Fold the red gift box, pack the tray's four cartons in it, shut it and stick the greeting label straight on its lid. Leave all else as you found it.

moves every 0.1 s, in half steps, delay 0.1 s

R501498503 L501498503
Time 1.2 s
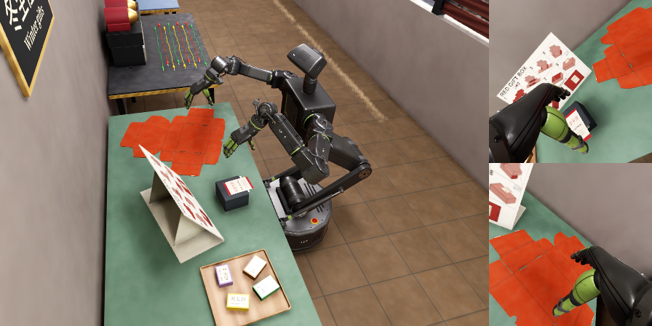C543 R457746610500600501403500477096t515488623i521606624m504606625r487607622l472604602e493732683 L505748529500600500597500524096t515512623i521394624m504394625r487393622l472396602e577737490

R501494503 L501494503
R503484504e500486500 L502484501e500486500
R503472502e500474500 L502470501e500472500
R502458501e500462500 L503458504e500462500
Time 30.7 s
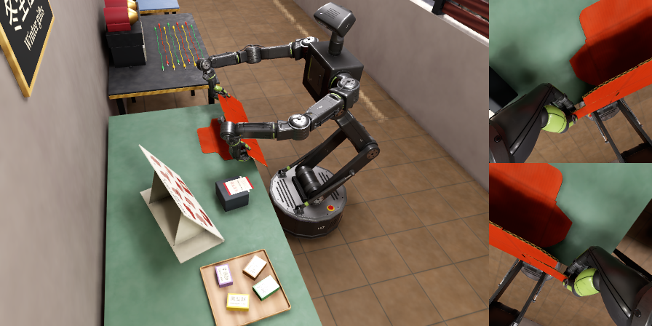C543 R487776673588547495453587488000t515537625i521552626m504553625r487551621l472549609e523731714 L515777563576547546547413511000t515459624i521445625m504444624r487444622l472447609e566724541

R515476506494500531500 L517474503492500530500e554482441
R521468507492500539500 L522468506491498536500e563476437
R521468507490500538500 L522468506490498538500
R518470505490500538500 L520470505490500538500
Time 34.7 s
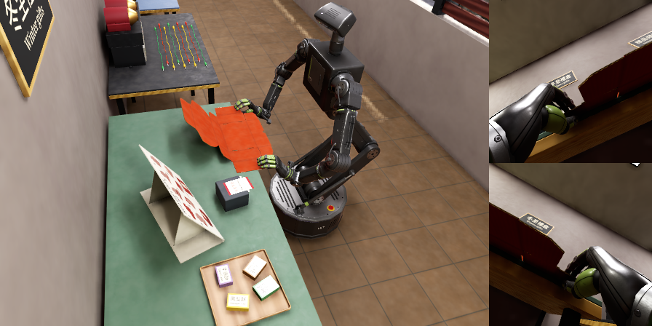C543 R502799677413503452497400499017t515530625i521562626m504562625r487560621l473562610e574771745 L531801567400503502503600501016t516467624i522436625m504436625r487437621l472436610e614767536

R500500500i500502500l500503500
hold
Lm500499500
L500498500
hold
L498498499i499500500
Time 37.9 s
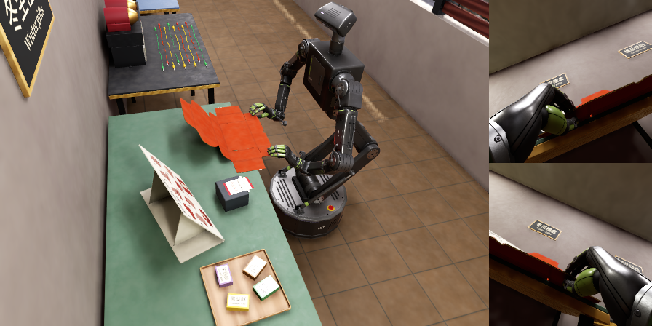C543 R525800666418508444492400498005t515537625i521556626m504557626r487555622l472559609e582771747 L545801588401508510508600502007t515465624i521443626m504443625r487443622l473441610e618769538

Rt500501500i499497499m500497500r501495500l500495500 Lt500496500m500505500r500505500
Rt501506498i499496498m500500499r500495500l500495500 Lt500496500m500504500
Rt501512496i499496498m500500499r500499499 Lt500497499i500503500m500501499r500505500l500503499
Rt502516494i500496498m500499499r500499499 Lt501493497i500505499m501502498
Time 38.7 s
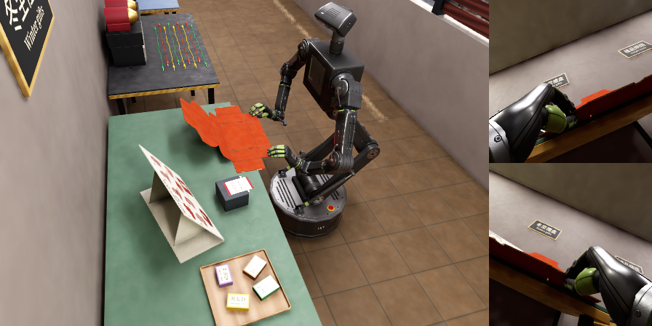C543 R525800666418508444492400498000t515538625i521551626m504553625r487551622l472550610e582771747 L545801588401508510508600502000t515461624i521447625m504448625r487450622l472450609e618769538

hold
Lr501503499
hold
R500498500502500492500 L500496500502500492500
R498492499506500478500 L500492500506500478500
R498488499508500465500 L500488500508502465500
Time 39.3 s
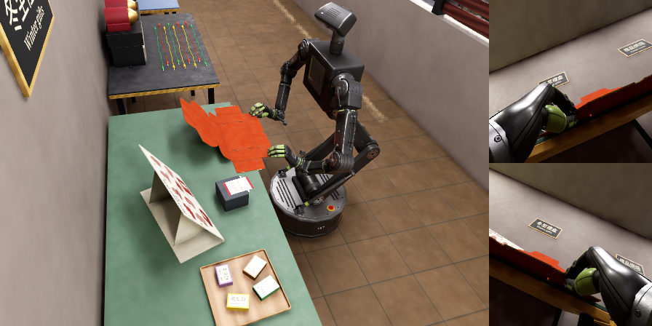C543 R525800666418512444487401497000t515538625i521551626m504553625r487551622l472550610e582771748 L545801588401512510513599503000t515461624i521447625m504448625r488450623l472450609e618769537

R496486500510500462500 L498486499510502462500
R496484500510500462500 L497482498510500462500
R494482499509500464500 L497480498509500464500
R491480500509502464500 L495478497509500464500
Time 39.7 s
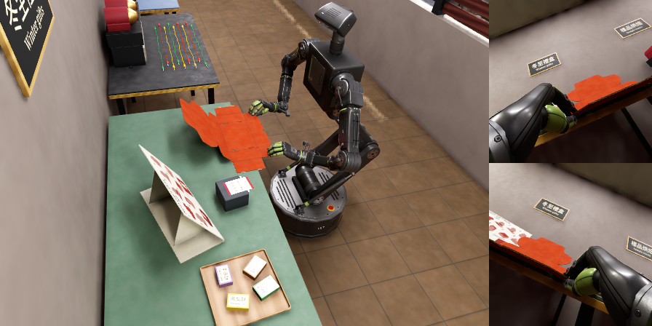C543 R525798666425538445461408490000t515537625i521551626m504553625r487551622l472550610e582763756 L545799588408538512539592510000t515462625i521447625m504448625r488450623l472450609e622761530

R489480499510502462500 L492478498510500462500
R488482500510502462500 L490480497510500462500
R487482499510500462500 L489480496510500462500
R485484498510500462500e474464518 L487482495509500464500e493458475
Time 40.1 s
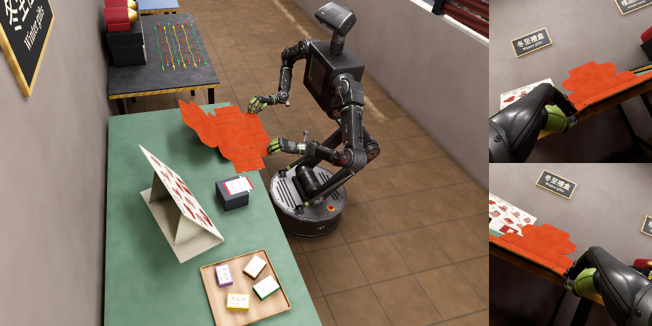C543 R523794665441562449436425484000t515537625i522551626m504553625r487551622l472550610e580753763 L543795588424563515565574516001t515463625i521447625m504447625r488450623l472450609e625751523

R482484499510502462500e468464512 L487482495510500462500
R482486499511502460500 L487484495510500462500
R482488499511502460500 L485482494510500462500i500503499m500502499r500504498
R482490499511502460500 L483484493510500462500
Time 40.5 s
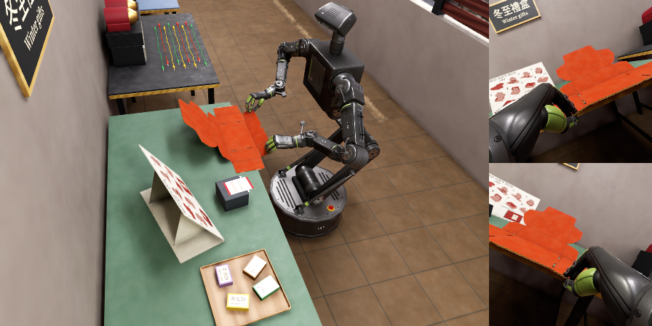C543 R521791665458578453420444479000t515537625i522551626m504553625r487551622l472550610e575748765 L541793588440578520580556520001t516463625i521447625m504447625r488450623l472450609e623745520

R480490498511502460500 L483486493510500462500
R480490498511502460500i499498498 L482488492511500460500
R480492498511502460500 L480488491511500460500
R479494497511502460500 L480490491508498461500
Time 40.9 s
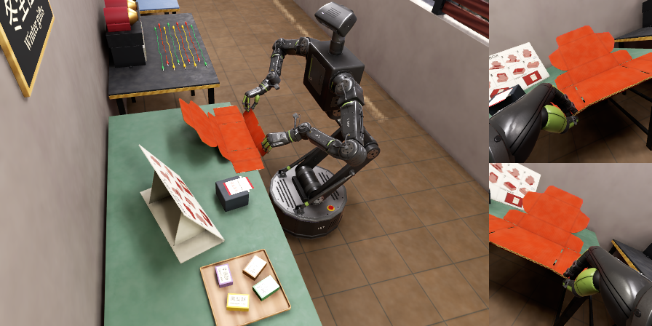C543 R519789664481589460408469476000t515537625i521551626m504553625r487551622l472550610e568743764 L539790587464589526592531523001t516463625i521447625m504447625r487450622l472450609e619738517

R479496497509502459500 L479492493508498461500
R478498499509502459500 L477494492509500459500
R479500497511502460500e452488475 L477496492509500459500
R477502496511500460500 L477500492508498461500m500501500r501504498
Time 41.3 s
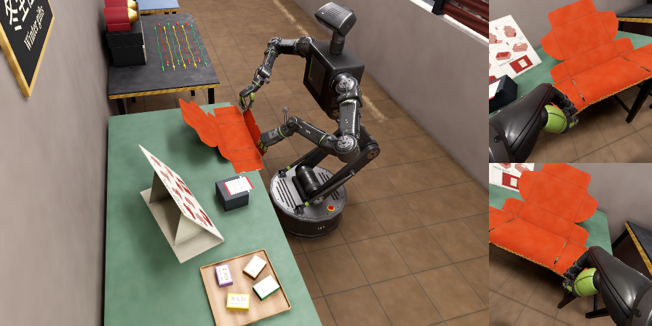C543 R516787663506594465403497475000t515536625i521551626m504553625r487551622l472550610e559740761 L535788586489594533597503524001t516463625i521447625m504447625r487450622l472450609e611732516

R477504496511500460500 L478502490508498461500e455478507
R480504495512502459500 L478504490509498459500e454480508
R481506496512502459500 L477504492509498459500e452486512
R482508495511500460500 L478508490508500461500e453492515
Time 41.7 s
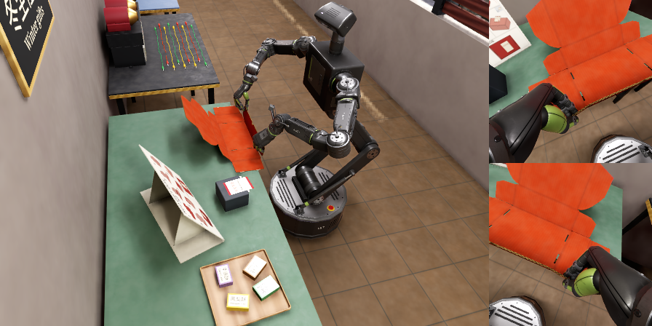C543 R512786662532591473406525476000t515536625i521551626m504553624r487551622l472550610e549738754 L532788585515591539594474523001t516463625i521447625m504447625r487450622l472450609e602727517

R482508495511500460500 L480508491508500461500
R484510496511502460500 L482510492508498461500
R484510496511502460500 L482512492508498461500
R486510497511500460500 L483514493508500461500
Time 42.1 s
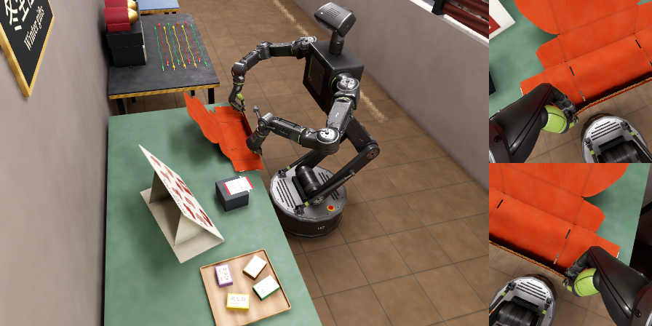C543 R508788661558579479419555479000t515536625i521551626m504553624r487551622l472550610e539740743 L527788584541579546581446520000t516463625i521447625m504447625r487450622l472450609e590726522

R487510495511500460500 L485516494506500460500
R487512495510500462500 L485518494506500460500
R487512495510500462500 L488520493507500458500
R487512495510500462500 L490522494509500459500
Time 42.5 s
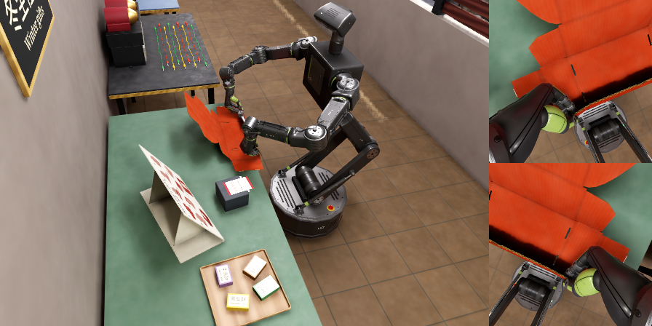C543 R505789661578560485438577484000t514537625i521550626m504553624r487551622l472550610e532741731 L524790583561561551563424515000t516463625i521448625m504448625r487450622l472450609e578729530

R489512496510500462500 L491522495508500461500t501486495r501504498
R492508498507502472500 L493518496505498471500i499501500
R497504498503502486500 L498512499500498484500
L504506500
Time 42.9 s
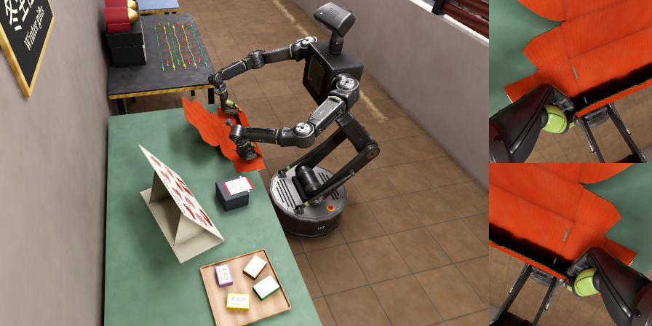C543 R503791660589544487455588488000t514537625i521550625m504553624r487551622l472550610e529742721 L522792582572545554547412510000t515463625i521448625m504448625r487450622l472450609e571732537

Rt503515495i500500499
R503498499
hold
R504496500500500509500 L507502499496500507500
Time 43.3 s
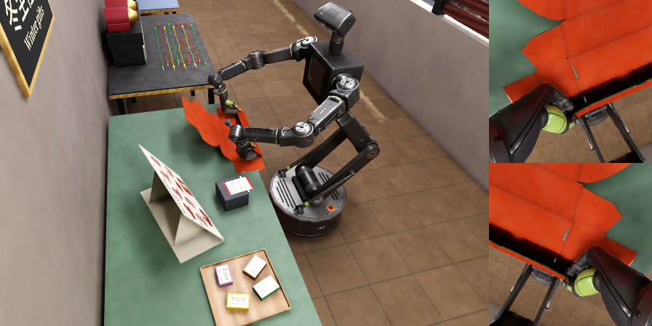C543 R503791660589544487455588489000t514537625i521550626m504553624r487551622l472550610e529742720 L522792583572544554546412511000t515463625i520448625m504448625r487450622l472450609e571732538

R509490500495500525500 L513498501493500521500
R514486503491500536500 L517492503490498534500m499500500e543484456
R518486505490500538500 L520490502488498537500e549480454
R518488505490500538500 L521492503488498537500i500502499
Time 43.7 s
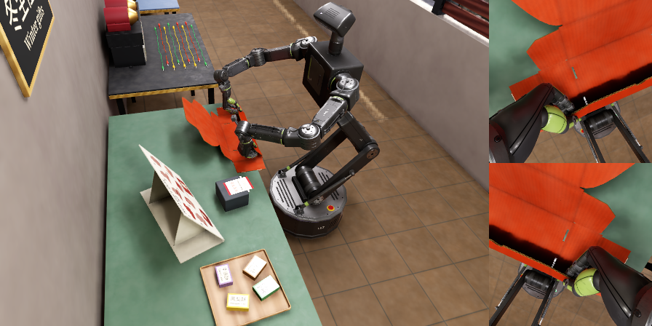C543 R505789660577562484436575484000t515537625i521551626m504553625r487551622l472550610e533741731 L524790583560562550564425515000t515462624i520448625m504447625r487450622l472450609e579728530

R516490504490500538500 L519496504488498537500
R513492505492500539500 L519496504490498538500
R515492506493500537500 L521496503490500538500i500503499
R517492507491500536500 L521498503490500538500
